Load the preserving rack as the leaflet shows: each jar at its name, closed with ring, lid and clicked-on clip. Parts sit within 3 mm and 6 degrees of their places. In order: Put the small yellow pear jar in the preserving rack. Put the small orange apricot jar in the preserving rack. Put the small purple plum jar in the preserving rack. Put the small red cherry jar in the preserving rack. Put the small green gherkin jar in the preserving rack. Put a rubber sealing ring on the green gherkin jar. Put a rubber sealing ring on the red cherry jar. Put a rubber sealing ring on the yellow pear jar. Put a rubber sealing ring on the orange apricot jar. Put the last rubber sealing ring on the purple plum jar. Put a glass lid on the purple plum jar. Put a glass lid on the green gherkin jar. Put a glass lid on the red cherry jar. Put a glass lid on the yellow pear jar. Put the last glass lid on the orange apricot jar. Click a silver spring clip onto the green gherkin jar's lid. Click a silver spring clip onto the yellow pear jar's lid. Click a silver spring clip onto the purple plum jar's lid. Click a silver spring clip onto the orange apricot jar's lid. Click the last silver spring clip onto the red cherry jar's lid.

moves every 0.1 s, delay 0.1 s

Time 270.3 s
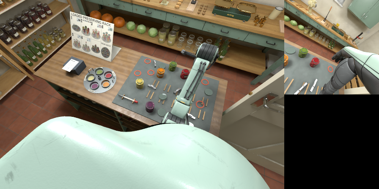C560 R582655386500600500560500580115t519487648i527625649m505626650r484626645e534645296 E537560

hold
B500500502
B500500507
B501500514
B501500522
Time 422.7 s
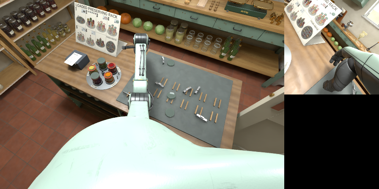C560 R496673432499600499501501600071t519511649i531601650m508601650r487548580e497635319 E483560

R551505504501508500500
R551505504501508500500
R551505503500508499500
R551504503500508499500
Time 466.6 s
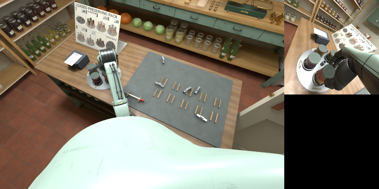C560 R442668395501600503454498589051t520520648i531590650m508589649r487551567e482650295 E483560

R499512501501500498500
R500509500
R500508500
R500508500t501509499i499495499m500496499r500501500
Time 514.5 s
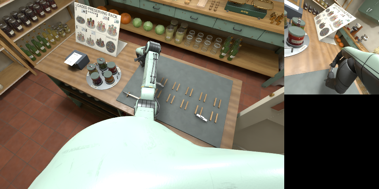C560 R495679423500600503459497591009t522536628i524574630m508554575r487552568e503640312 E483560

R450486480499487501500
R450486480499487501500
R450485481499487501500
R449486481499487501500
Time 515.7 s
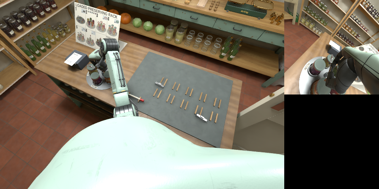C560 R430665396498600502416497554009t522536628i524574630m508554575r487552568e480643307 E483560

R482511493500495501500
R492509497500497501500
R498504499
hold
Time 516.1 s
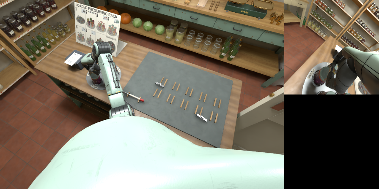C560 R420669393498600502411497546009t522536628i524574630m508554575r487552568e477643306 E483560

hold
R501506501499501501500
R500513502498501501500
R500516502
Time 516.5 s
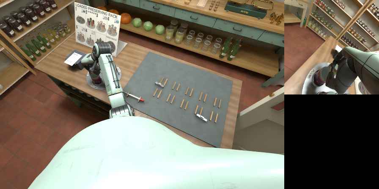C560 R421670393497600502411497546009t522536628i524574630m508554575r487552568e477643306 E483560

R500515501
R500516499
R500516499
R501516499
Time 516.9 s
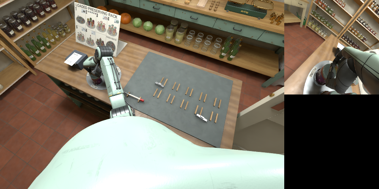C560 R420677393497600501412497547009t522536628i524574630m508554575r487552568e478644305 E483560

R500521499
R500521499
hold
R500513500
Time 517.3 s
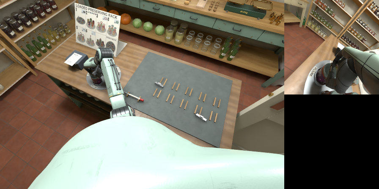C560 R420678395496600502412496547009t522537627i524575629m508554575r487552568e477644306 E483560

R500506500
R500499500
R500494500
R500493500
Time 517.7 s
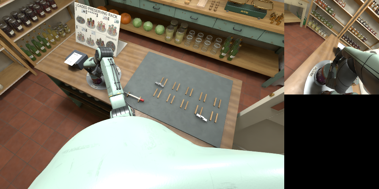C560 R421677393497600501412497547009t522537628i524575630m508554575r487552568e478644305 E483560

hold
hold
hold
R500497500
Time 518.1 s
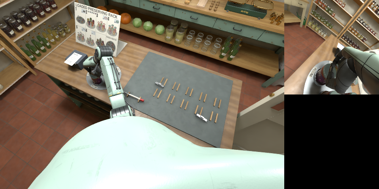C560 R420675393497600501412497547009t522536628i524574630m508554575r487552568e478643305 E483560

R500495499
R500495499
hold
hold
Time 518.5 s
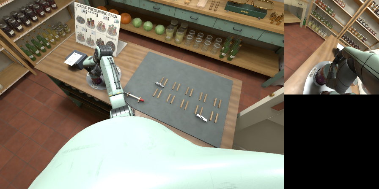C560 R420674393497600501412497547009t522536628i524574630m508554575r487552568e478643305 E483560

hold
R500501500
R500503500
R500505500
R500505500t501507497i501493497
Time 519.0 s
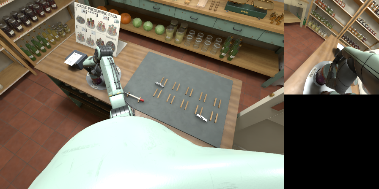C560 R420675393497600501412497547009t522536628i524574630m508554575r487552568e478643305 E483560

R500503500t500503499i500498499
Rt500499500i500501500
hold
Rt500499500i500501500
Rt500499500
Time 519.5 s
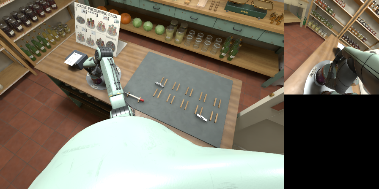C560 R420677393497600501412497547011t522535629i524576631m508554575r487552568e478644305 E483560

Rt500496500i500503499
Rt500495501i500504500
Rt500496500m500500501r500500501
Rt500500499m500499506r500498505
Rt500501500
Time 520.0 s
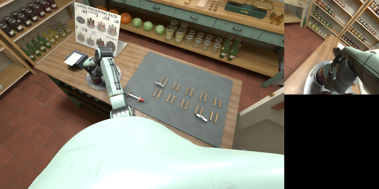C560 R420677393497600501412497547017t522531629i524580631m508554575r487552568e478644305 E483560

Ri499501500m500499506r500498505
Rm500499506r500499505
Rm500499506r500499505
Rt500501500
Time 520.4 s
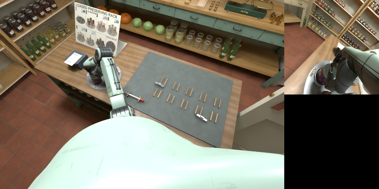C560 R420677393497600501412497547016t522532629i523581631m508553583r487549574e478644305 E483560

R500499500
R500491500
R502482500t500498500i500502500m500500501
R510480499500501500500t500496500i500503500m500500502r500500501
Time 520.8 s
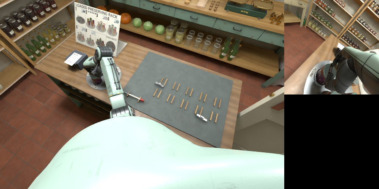C560 R420675393497600501412497547015t522532629i523581631m508552587r487549578e477643305 E483560

R521482498r500500502
R535489497500501500500t500498500
R547497497
R553502496499502500500
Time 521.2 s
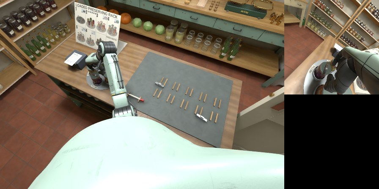C560 R429668393497600502412496548020t522529629i523584631m508552589r487549579e481644305 E483560

R555504496499502499500
R554505497499502499500
R554507496499502499500
R554507496
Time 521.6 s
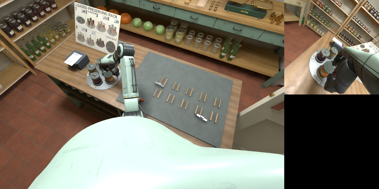C560 R453669391497600501414497550020t522529629i523584631m508552589r487549580e491648301 E483560

R555508496500502499500
R554508496
R554508496499502499500
R554508497499502499500
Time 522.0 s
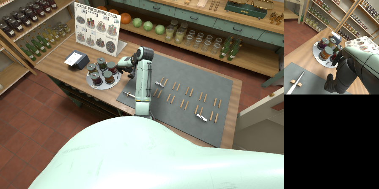C560 R476672389497600502415497553020t522529629i523584631m508552589r487549580e500650298 E483560

R554508497499502499500
R554507496500502500500
R554506496500502500500
R554504496499502499500
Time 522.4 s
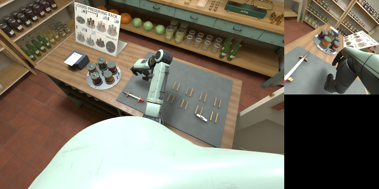C560 R500676387497600501417497555020t522529629i523584631m508552589r487549580e509650296 E483560

R553502496499502499500
R548503497500502499500
R541505497
R528508498500501499500
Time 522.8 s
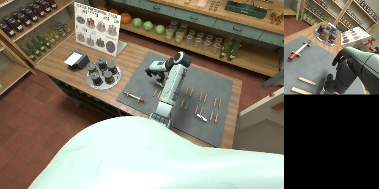C560 R523677385497600501418497558020t522529629i523584631m508552589r487549580e519647297 E483560

R516511499
R506508500
hold
hold
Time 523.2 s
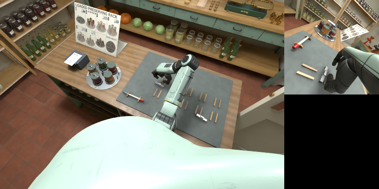C560 R532681385497600501419497558020t522529629i523584631m508552589r487549580e522646297 E483560

hold
R499507498t500502500i500498500
R498514497i500498499
R498519497t500505498i500495498m500500498r500500498
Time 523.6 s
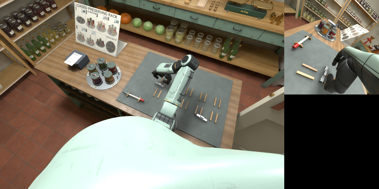C560 R532682385498600501419498558020t522529629i523583631m508552589r487549580e522647297 E483560

R499519498500500499500t500502500i500499500m500500501r500499500
R500515499t500502499i500497499m500501500r500500499
R500510500t500498501i500501501m500500501r500500501
R500505500t500499501
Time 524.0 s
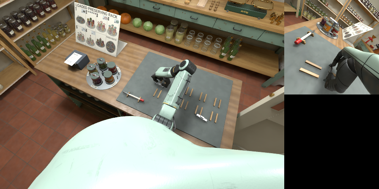C560 R531690384499600501419499558015t522532628i523580630m508552589r487548579e521648295 E483560

Rt500499501m500500501
hold
Rt500503500i500497500
Rt500505500i500495500
hold
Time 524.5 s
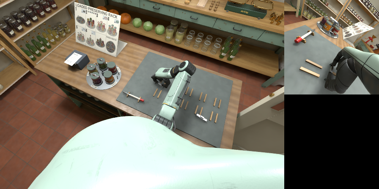C560 R531691384499600501419498558015t522532629i523580630m508552590r487549579e521648295 E483560

Ri501495501
Rt500499500i500500501
Rt500501499i500497499m500500499r500500499
Rt501505497i501494497m500499496r500500496
Rt501509496i502491496
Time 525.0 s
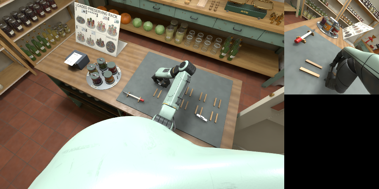C560 R531691384499600501419498558010t522535629i524576631m508552590r487549579e521648295 E483560

Rm500500496r500500496
Rt501510496i502490496m500500496r500500497
Rm500500496r500500497
Ri501490496m500500496r500501497
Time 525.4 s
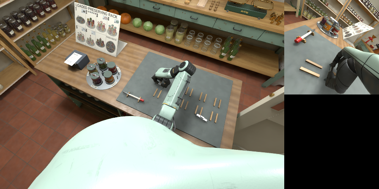C560 R531691384499600501419498558008t523536628i524575630m508552584r487549574e521648295 E483560

Rm500500496r500501497
R497496500
R494489501m500500496r500501497
R484486503500499500500
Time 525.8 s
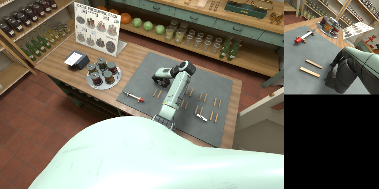C560 R531691384499600501419498558007t523537628i524575630m508552579r487550571e520648294 E483560

R469490505500498500500
R456493506500498500500m500502499r500501498
R450493507500498500500
R449490507
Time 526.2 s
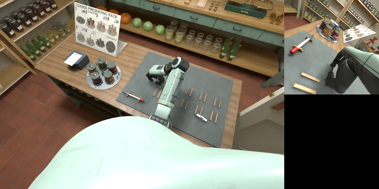C560 R518686386499600501418499557008t523537628i524575630m508552576r487551568e515649295 E483560

R449486507500498501500
R450482507500498501500
R451479507501498501500
R451479507501498501500
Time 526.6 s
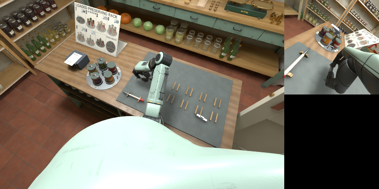C560 R496680389499600501416499554008t523537628i524575630m508554576r487551567e507650297 E483560

R452479507500498501500
R451479507500497500500
R451481507
R450484507501498501500
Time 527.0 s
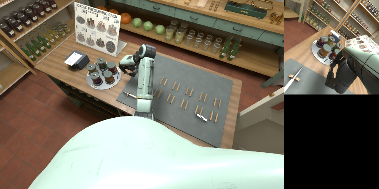C560 R475671392499600501414499551008t523537628i524575630m508554576r487551567e499648301 E483560

R449488506501498501500
R451494506500498501500
R455500506500498501500
R466505505
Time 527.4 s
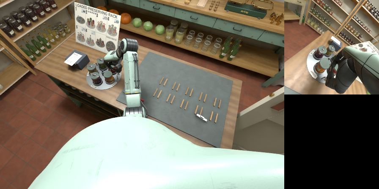C560 R453666395499600501413499549008t523537628i524575630m508554576r487551567e490644306 E483560

R479510503
R491510501501499501500t500509497
R498505500
hold
